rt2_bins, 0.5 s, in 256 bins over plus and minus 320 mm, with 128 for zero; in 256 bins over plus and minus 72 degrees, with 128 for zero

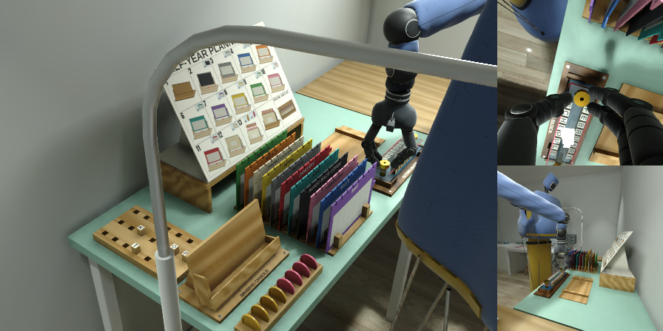R 540 -226 75, 0 1 -100, 83 56 0, 24, tips 0 -24 176, 15 22 177, -15 23 178. Base. Camera -278 716 856, 71 -44 -56, -53 -85 0

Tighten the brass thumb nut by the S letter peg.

0 128 128 127 128 128 156 252 128 133 126 128 125 127 128 124 127 128 128 128
